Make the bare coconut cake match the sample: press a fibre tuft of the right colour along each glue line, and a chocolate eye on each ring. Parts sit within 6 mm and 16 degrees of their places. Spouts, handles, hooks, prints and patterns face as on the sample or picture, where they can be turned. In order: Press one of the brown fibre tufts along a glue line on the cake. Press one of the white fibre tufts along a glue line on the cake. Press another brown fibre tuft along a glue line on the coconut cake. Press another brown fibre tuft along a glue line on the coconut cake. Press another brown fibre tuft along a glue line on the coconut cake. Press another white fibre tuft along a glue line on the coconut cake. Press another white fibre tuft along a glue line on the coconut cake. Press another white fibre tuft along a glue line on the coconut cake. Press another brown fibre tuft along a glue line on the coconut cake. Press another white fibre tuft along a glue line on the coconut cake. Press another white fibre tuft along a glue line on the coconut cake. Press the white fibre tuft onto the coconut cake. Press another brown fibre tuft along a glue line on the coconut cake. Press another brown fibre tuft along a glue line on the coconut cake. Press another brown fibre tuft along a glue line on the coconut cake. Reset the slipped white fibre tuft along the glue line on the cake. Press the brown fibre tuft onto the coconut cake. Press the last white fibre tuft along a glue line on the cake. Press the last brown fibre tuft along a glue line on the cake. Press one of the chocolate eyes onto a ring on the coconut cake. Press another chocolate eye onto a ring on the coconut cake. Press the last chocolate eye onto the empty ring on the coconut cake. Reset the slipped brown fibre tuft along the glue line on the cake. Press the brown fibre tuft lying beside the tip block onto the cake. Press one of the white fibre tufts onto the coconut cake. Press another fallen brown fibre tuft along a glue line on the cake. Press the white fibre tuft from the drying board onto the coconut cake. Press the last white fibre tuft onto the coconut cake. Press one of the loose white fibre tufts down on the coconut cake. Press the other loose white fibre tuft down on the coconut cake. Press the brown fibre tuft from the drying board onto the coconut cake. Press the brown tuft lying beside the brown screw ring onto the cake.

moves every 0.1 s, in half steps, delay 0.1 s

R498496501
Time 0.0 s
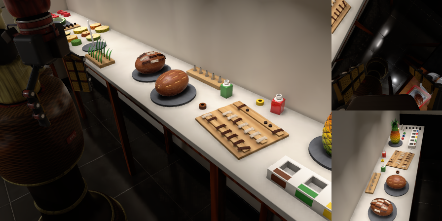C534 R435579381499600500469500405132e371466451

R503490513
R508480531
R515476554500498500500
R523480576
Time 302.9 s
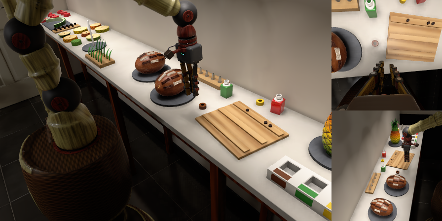C534 R512629473504600495556494417018e419509459

hold
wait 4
R496498499 B500498502
B499494506
B497487512
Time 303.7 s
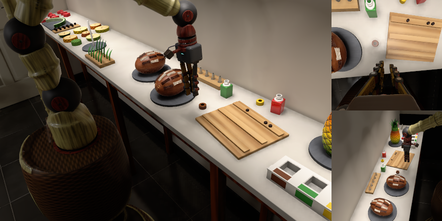C534 R512629473504600495556494417018e419509458

B496479519
R500496494 B495472526
B494466532
B493461537
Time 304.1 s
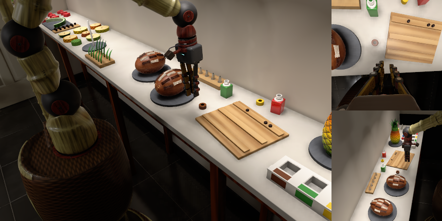C534 R513629472504600495560493420018e421509452

B493455543
B492450547
B492446551
B491442554
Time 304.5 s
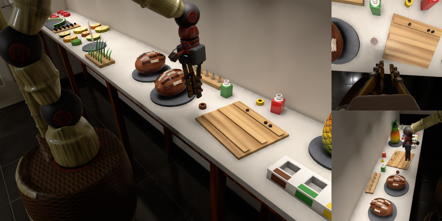C534 R515629469505600495570493429018e427509437

B491439557
B491437558
B491437559
B491437560
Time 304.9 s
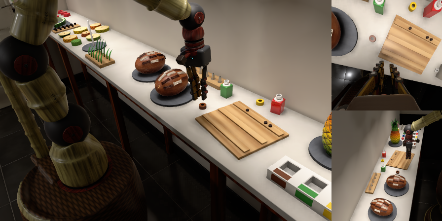C534 R520629464506600496582493444018e441509414

B491437560
B491438558
B491440555
B491443553
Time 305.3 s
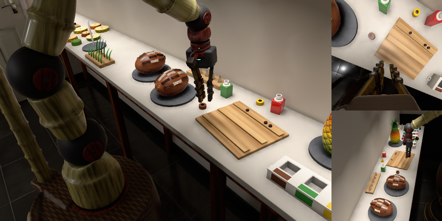C534 R524629461506600497590493457018e452509401

B491447550
B492452545
B493457540
B494463535
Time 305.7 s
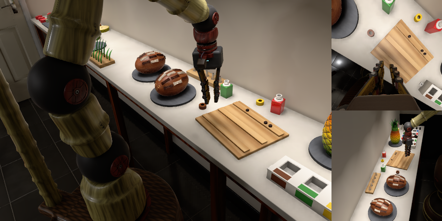C534 R529629458506600498596494473018e469509386

B495469530
B496475523
B497482517
B498489510
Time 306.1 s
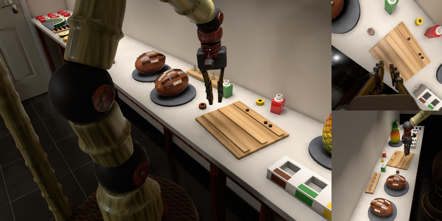C534 R532629457506600499598494481018e477509381

hold
hold
R501494498
R516486496
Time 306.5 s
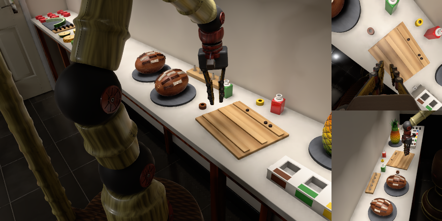C534 R532629457506600499598494482018e478509380

R533480494
R558492492
R579514492500498500500
R591532491
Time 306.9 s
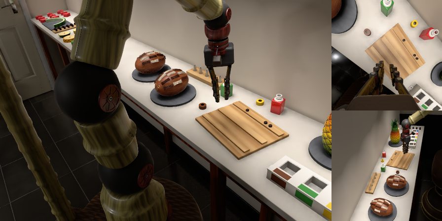C534 R539627456506600499598494482018e480509382

R596540490500498500500
R594546489
R590550488501498498500
R579552490
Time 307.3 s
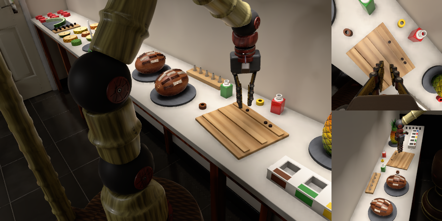C534 R562637454505600499599495484018e496516392

R564552492499498496500
R543544495
R521532497
R507516498
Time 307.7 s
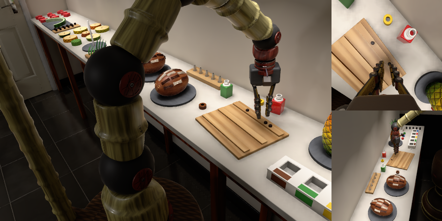C534 R574647453505600499599495485018e504520396

R499508498
hold
hold
hold
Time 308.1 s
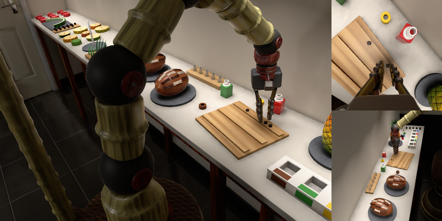C534 R575650453506600499599494485018e505521397

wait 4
R501506498
R501516496
R501518496
R499512498
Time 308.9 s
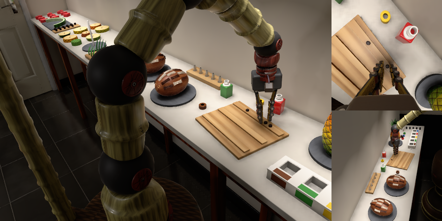C534 R575653453506600499599494485018e506523397

R498504499
hold
hold
R498498499500500500497
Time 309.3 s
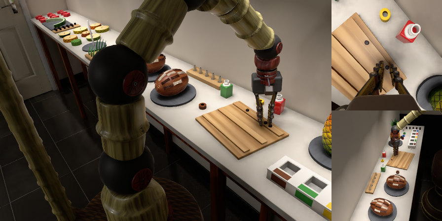C534 R575654453506600499599494485018e507523398

R498496499
hold
hold
hold
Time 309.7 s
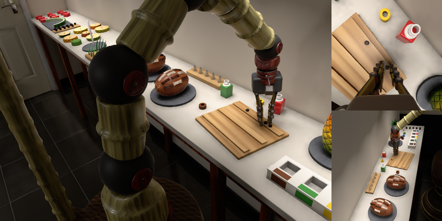C534 R575654453506600499599494485015e507523398

hold
hold
R497496497502500501494
hold
R498496499500500500500
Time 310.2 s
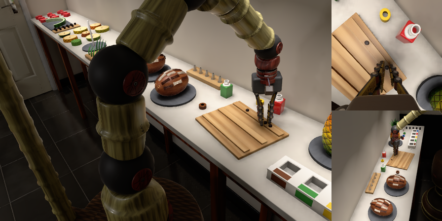C534 R575654453506600500599494485012e507523397

hold
R498490499500500500497
R497482497
R487470501501498496500
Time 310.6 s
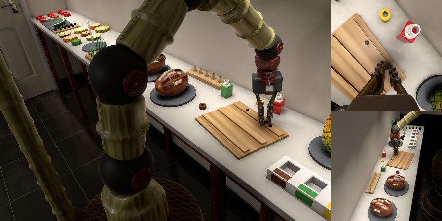C534 R575653453506600499599494485011e506522397

R470464511502494492500
R449462522503490488500
R430464529506484483500
R416468536507482479500
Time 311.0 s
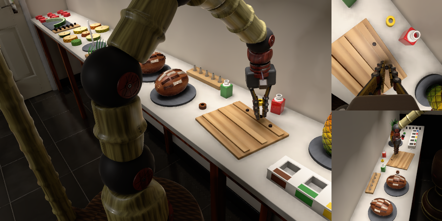C534 R568646456513599502599487490011e495517393

R407472538508480477500
R407478538510478476500
R412480537510476476500
R415484534510476476500
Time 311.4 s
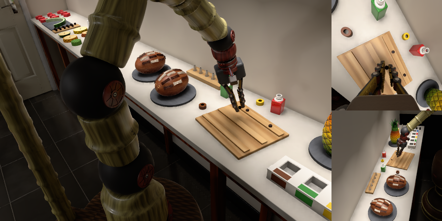C534 R548641465530595512595469505011e480513385

R419486533511476474500
R419488533510476476500
R422488531510478476500
R424490530510478476500
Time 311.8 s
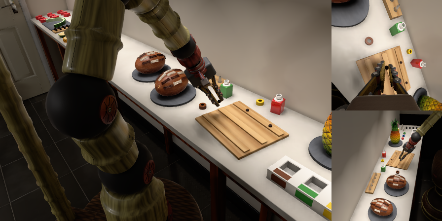C534 R533639472543587523586452517011e472514378

R426492530510476476500
R425492532511476474500
R425492532511476474500
R425494532510476476500
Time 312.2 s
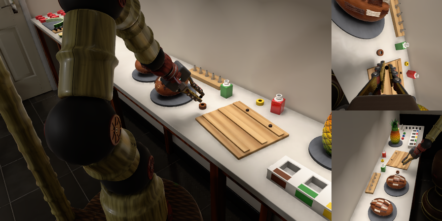C534 R514637480556573540569433527011e466522370

R427496533510476476500
R425498534509476473500
R422496537509476473500
R417498540510476476500
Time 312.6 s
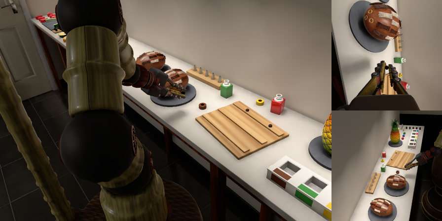C534 R497637488561558555548419533011e464529372

R416502544510476476500
R419504547510478476500
R427508549509482480500
R447510544506486485500
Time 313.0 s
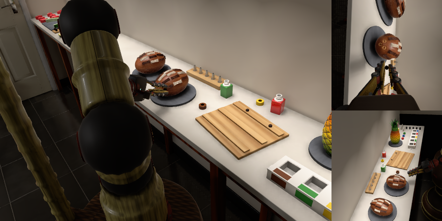C534 R479638498560542568527409533011e459536382

R470510536504488491500e481516542
R490506524503492495500e490510530
R501502513e495508517
Re498506508
